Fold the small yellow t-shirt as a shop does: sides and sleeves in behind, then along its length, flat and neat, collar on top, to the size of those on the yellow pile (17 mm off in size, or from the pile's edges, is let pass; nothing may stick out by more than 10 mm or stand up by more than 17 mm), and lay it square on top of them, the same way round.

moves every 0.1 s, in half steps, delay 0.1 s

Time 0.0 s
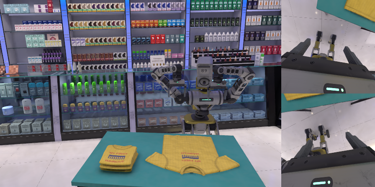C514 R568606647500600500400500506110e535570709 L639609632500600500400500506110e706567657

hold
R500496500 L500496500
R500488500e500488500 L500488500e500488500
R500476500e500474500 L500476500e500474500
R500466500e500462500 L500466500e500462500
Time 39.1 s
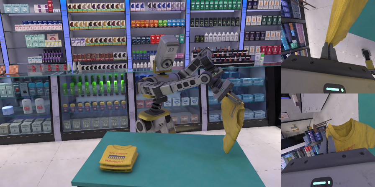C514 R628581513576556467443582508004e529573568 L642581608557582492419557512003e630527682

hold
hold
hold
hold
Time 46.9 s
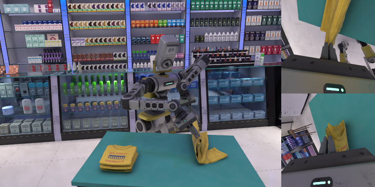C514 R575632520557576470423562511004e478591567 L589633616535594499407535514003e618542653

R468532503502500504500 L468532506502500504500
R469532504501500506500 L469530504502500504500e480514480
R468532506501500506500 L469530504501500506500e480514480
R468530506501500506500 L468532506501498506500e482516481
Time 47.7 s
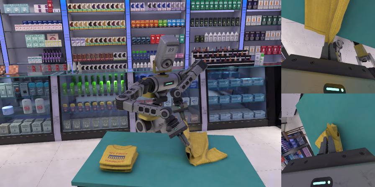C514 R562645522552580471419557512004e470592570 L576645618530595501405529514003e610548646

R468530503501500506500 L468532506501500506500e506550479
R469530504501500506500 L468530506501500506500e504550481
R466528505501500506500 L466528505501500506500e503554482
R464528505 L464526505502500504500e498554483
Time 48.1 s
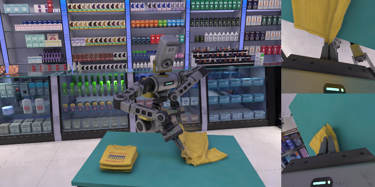C514 R554652523549583472416553513004e465592573 L568653619526597502404525514003e611561640

R462526507501500506500 L462526507502500504500e492552484
R464524505501500506500 L461524505501500506500e492552487
R464524505501500506500 L464524505e496554489
R462526504501500506500 L464524505502500504500e494556491
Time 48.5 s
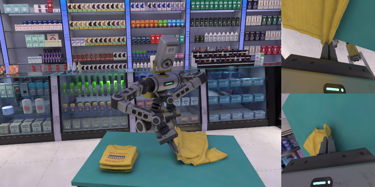C514 R546658524546584472415550513004e461592575 L560658620523597503404523514003e610573637

R462524504 L462524507501500506500e489558492
R464526505502500504500 L462526507501500506500e488554493
R465522506501500506500 L466524505e485554496
R469520504501500506500 L469520504502500504500e488552499
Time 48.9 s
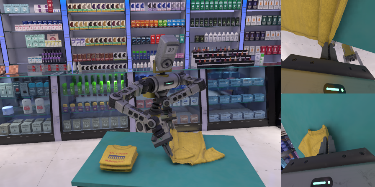C514 R538663526543586473413547513004e458591577 L552663622520598504403520515003e607585636

R473516502 L475516503e490540500
R479516504500500503500 L479514504500500503500e490532500
R486508502 L486508502e496524502
R492504501 L492506501e496520502
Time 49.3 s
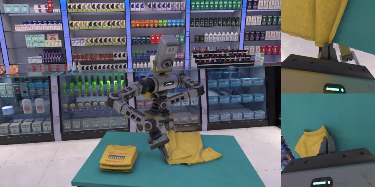C514 R534666526541587473412546513004e456590579 L548666622519598504403518515003e605592636

Le499512502
hold
hold
hold
R497498500500500500522 L500498500500500500523
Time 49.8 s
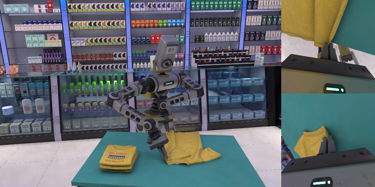C514 R533666526541587473412546513004e456590579 L547666622518598504403518515003e605593636

hold
R494496501 L499496502
R494496501 L499496502
R494494501 L500496500
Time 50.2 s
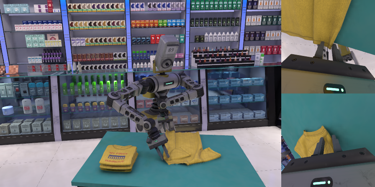C514 R532666526541587473412546513026e455589579 L547666622518598504403518515026e605593636

R494494501500500500506 L500494500500500500506
R493488502500500503500 L500490500500500503500
R490484503 L498484499
R490480503500500503500 L498480499500500503500
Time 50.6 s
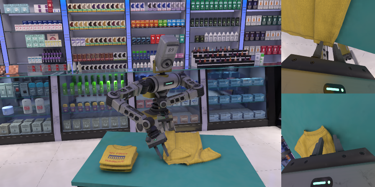C514 R531664527540587473412545513032e454589580 L547664622517598504402516515032e605592636

R490480503500500503500 L498480499500500503500
R490480503500500503500 L500482500500500503500
R492478504501498506504 L501480498500500503500
R506472505499492512500 L505472496501500506500
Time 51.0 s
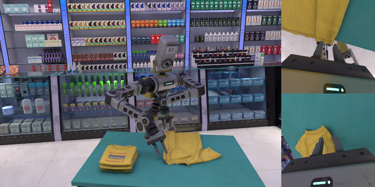C514 R528659528538589473410542513035e452587582 L547659622515599505402514515032e607590637

R519466504497486518500 L512468494500500507500
R518476503498490516500 L511478496
hold
hold
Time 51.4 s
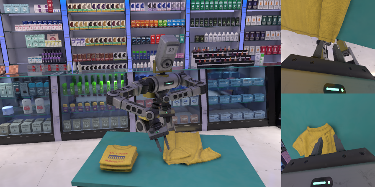C514 R531654528531592474406533506036e454587580 L549655621512599504402511515032e611588638

hold
hold
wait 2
R507498500500498500500 L506498499
R519496502499496502500 L512496497
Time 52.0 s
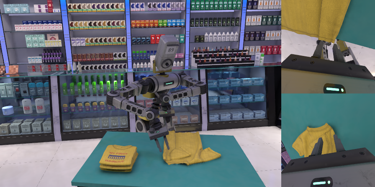C514 R531654528531592475406534507036e454587580 L549655621512599504402511515032e611588637

R536492505498494503500 L525492494499500502500
R554488508496490505500 L534490491
R570486510494488508500 L545488487499500504500
R579486512494486511500 L552488484499500504500
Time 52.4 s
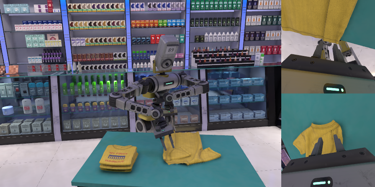C514 R542652530529592474405530499036e462590575 L556653619510599504402510515032e618586640

R585490514494486511500e571514463 L556490485499500504500
R585492514496484509500e574508466 L555492487
R585494514494484508500 L555494487498500503500
R585496514493484510500 L555498487498500503500
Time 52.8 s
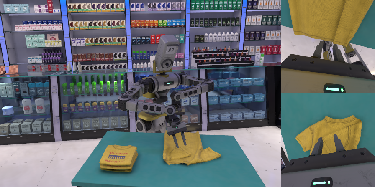C514 R560650533526593474404523487036e477593567 L568651616507600503401507515032e628585646

R588498514494486511500 L558500486498500503500
R590502513496486509500 L558502486499500504500
R594506516494484508500 L561506486
R594508516494484508500 L562510487499500502500
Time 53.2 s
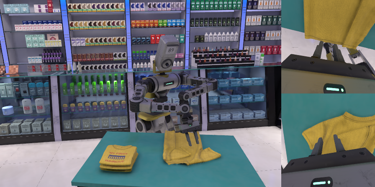C514 R580650536522594473404515475036e497595563 L580651613505600502401504515032e637585652

R589510515494484511500 L560514487498500503500
R585514514494484511500 L557518488499500504500
R577518511494484508500 L548522489499500504500
R567522508494486508500 L539524492
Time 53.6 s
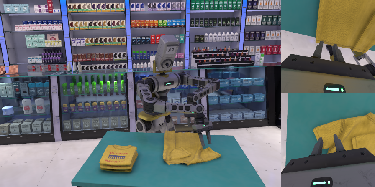C514 R598653538518594471407507464036e517596565 L592655611502600501401501515032e643587659

R549534505494488508500 L529530495499500502500
R536542502495488506500 L521534496499500502500
R520538500498492503500 L512528497499500502500
R510526500499496502500 L504518498
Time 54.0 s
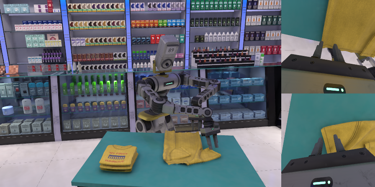C514 R607661539516594470410501456036e528599569 L597661610500600500401500515032e645590661

R503512500499498502500 L501508498
hold
R500500500 L500500500
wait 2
R498504499 L500504500
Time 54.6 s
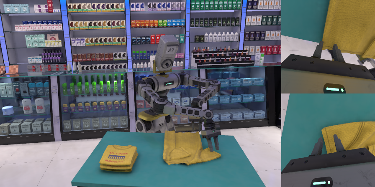C514 R607662539515594469411500455036e529599569 L598662609500600500401500515032e645591661

R498508499 L500506500
R498510499 L499512502
R498512499 L499514502
R496514499 L497516500
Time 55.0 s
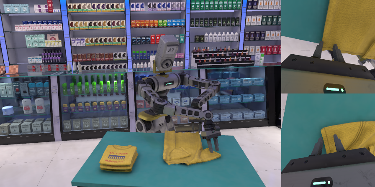C514 R607664539515594469411500455036e528600569 L597664610500600500401500515032e645592661

R496516499 L498516499
R497516498 L498518499
R497514498 L500516500
R497512500 L500512500
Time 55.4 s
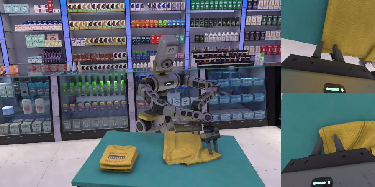C514 R606667538515594469411500455036e528601570 L597668609500600500401500515032e644594661

R497508500 L500508500
R497506500 L499506502
hold
L500504500
hold
R498506499500500500496
R496506499
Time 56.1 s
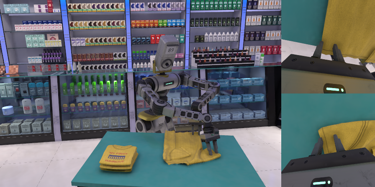C514 R606668538516594469411500455036e528602570 L597669609500600500401500515032e644594661

R494506498
hold
R497506498502500501496 L500504500500500500495
R494506498 L499504502
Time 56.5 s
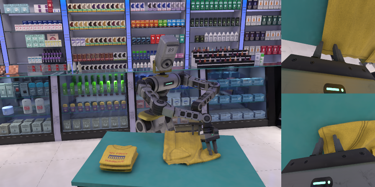C514 R605668538516594469411501455032e527602569 L597669609500600500401500515032e644595661

R494506498 L496504502
hold
R497506498500500503496 L499504502500500500496
R495506496 L499504502
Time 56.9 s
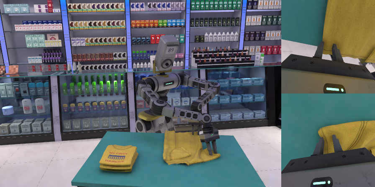C514 R605668538516594469411501455028e527602569 L597669610500600500401500515027e644595661

R495506496 L497504500
hold
R494506498500502500496 L499504502502500501496
R494506498 L499504502
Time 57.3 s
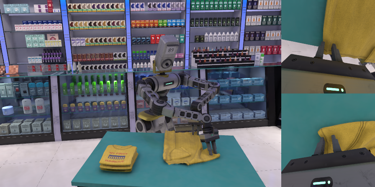C514 R604668538516594469411500455020e526602569 L596669610500600500401500515020e644595661

R494506498 L496504502
hold
R497506498500500503496 L497504500500500500496
R495506496 L497504500
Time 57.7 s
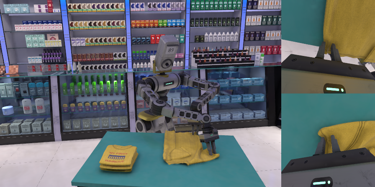C514 R604668538516594469410501455020e526602569 L596669610500600500401500515019e643595660

R494506498500500500500
R494506498500500500500 L497504500
R497506498500500500495 L497504500501500498496
R497506498 L496504502
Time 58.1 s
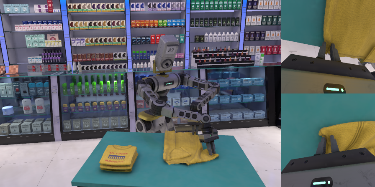C514 R603668537516594469411501455016e525602569 L595669610500600500401500515016e643595660

R494506498
hold
R497506498500500503494 L497504500502500501494
R495506496500500503494 L494504501502500501494
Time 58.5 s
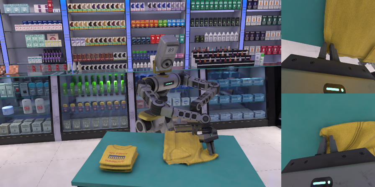C514 R603668537516594469411501455011e525602569 L595669610500600500401501514012e643595660

R492506497 L493504502
R492506497
hold
hold
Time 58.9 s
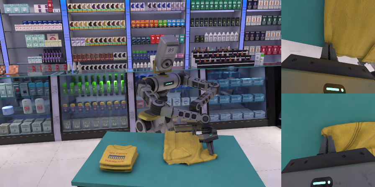C514 R602668537516594469411500455004e525602568 L594669610500600500401500514003e643595660

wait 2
R498502499 L499502502
R497498500 L500500500
R497492500 L500498500
R497484500498502499500 L500496500
R497476500497504498500 L499492502
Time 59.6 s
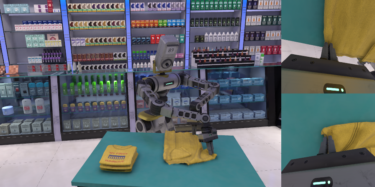C514 R602666537515594469410500456004e524601568 L594668610500600500401500515003e643595659

R494472501498504499500 L497490500
R489468502498506499500 L497488500
R484466501498510499500 L496488499
R480466503497512500500 L494488501
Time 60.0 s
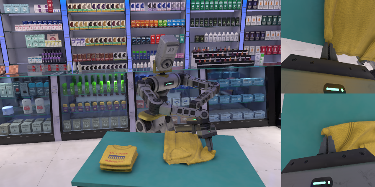C514 R600660537515593467408500460004e521598566 L593666610500600501401500514003e643593659

R478468503497514500500 L494490501
R475470503498518499500 L494490501
R470472503498520499500 L492490501
R468474506498520499500 L490490503
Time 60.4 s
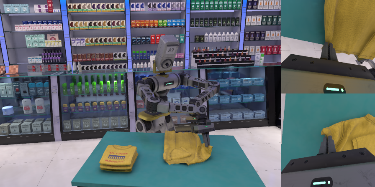C514 R595654538512592464405500470004e518596565 L592664610500600500401500514003e643593659

R465476506498522499500 L490492503
R464480505497524500500 L490492500
R459482504499526502500 L490494500
R458486506500528500500 L489494502
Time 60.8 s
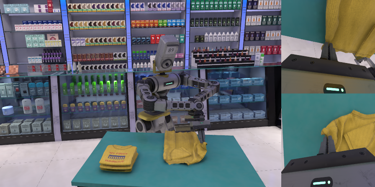C514 R586649539505592461401500489004e512593564 L590662611500600500401500514003e642592658

R458488506500528500500 L488494503
R457490507502528501500 L488496503
R455492506502528501500 L489496502
R455496506502528501500 L489498502
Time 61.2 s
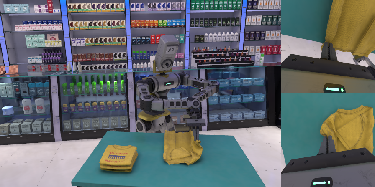C514 R577646541496592461400500510004e507593563 L587661611500600500401500515003e641591657

R455500506503530500500 L489498502
R457504507503528500500 L489500502
R458506506503528500500 L489500502
R458508506503528500500 L489502502
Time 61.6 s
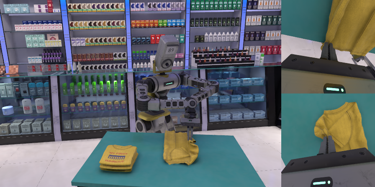C514 R569646542490593464404500528004e503593563 L585661611500600500401500515003e640591656

R459512504503526500500 L489502502
R461514505503524500500 L489502502
R464516505503524500500 L492504501
R466518505504522498500 L492506501
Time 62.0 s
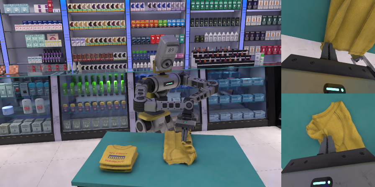C514 R560649543484593468411500546004e498594563 L583661612500600500401500515003e639592655

R469520504504520498500 L492506501
R472524504504518498500 L492506501
R476526505504516498500 L494506501
R480526503504512498500 L494506501
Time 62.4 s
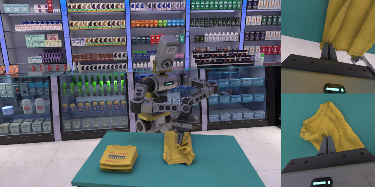C514 R554654544481594473419500558004e493596564 L581662612500600500401500514003e638592654

R483526502502510497500 L496506499
R490516500502506497500 L497504500
R497506500
hold
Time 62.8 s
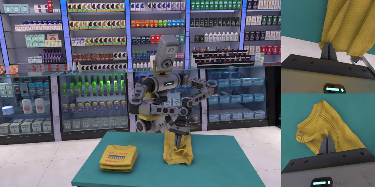C514 R551658544481595476422500563004e490597565 L580663612500600500401500514003e637593653

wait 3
R497506500500502500500 L500502500
R497512500501502498500 L497504500
R494516501
R496514502501502498500 L494504501
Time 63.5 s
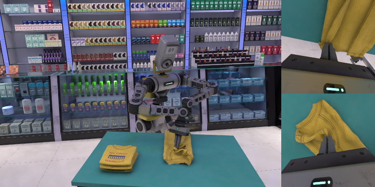C514 R550660545481596477423500564004e489598565 L580664612500600500401500515003e637593653

R496514502502502497500 L494504501
R496514502504502498500 L497504500
R497510500 L497502500
hold
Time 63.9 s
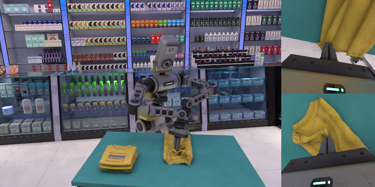C514 R549662545482596479424500565004e488599565 L579664612500600500401500514003e636594653

hold
L500500500
R500498500500500500510 L500500500500500500511
hold
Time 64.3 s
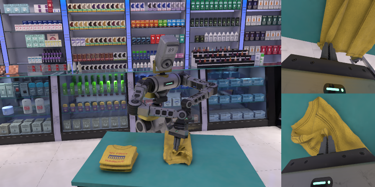C514 R549663545482596479424500565014e488599565 L579665612500600500401500515005e636594653

hold
hold
R500500500500500500518 L500500500500500500516
R496500502 L497500500
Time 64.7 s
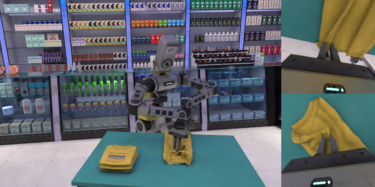C514 R549662545482596479424500565028e488599565 L579665612500600500401500514027e636594653

R495500504 L494500501
R494502505 L493498502
R494500505500500500512 L492498501500500500510
R491498506 L490496500
